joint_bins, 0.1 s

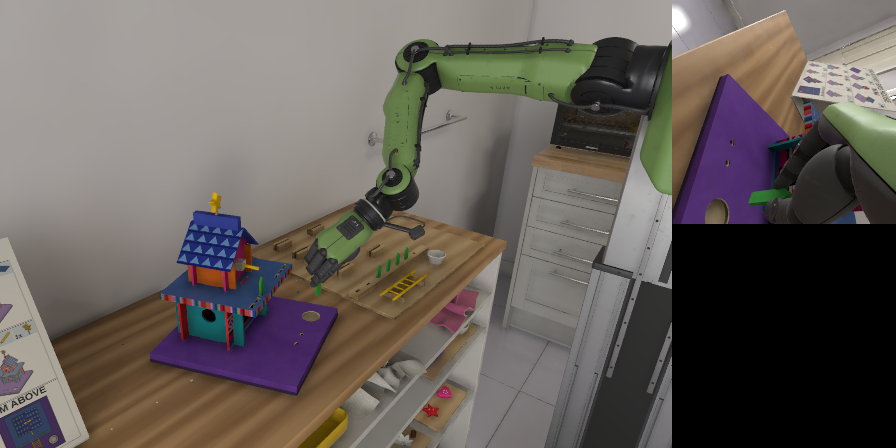R joints -44 92 112 -44 72, 423 -511 988, 10 -49 -86, 99 2 10, 2, tips 15 34 124, 16 58 126, 7 44 71, -10 40 63. Torso joints 813. Base. Camera 1044 -17 1439, -74 -55 -39, -60 80 3

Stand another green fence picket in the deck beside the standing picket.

128 128 128 128 128 0 128 128 128 128 128 128 128 128 128 128 128 128 128 140 128 128
